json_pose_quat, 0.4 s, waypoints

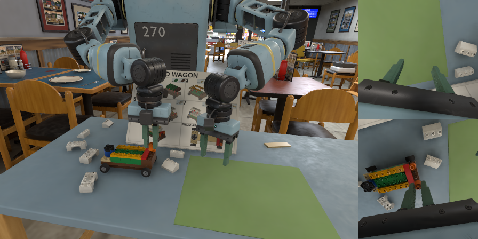R 497 12 100, -1 0 -100, 6 100 0, 14. L 490 201 67, 1 0 -100, -55 -83 0, 65. Base. Camera 1044 137 401, -92 -7 -37, -9 100 2
{"right": {"position": [0.497, 0.012, 0.100], "rotation": [0.003, -0.030, -1.000, 0.000], "gripper": 0.014}, "left": {"position": [0.490, 0.201, 0.067], "rotation": [0.000, -0.957, 0.289, -0.004], "gripper": 0.065}, "base": [0.000, 0.000, 0.000]}

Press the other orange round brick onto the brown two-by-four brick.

{"right": {"position": [0.505, 0.014, 0.088], "rotation": [-0.001, -0.022, -1.000, 0.001], "gripper": 0.000}}
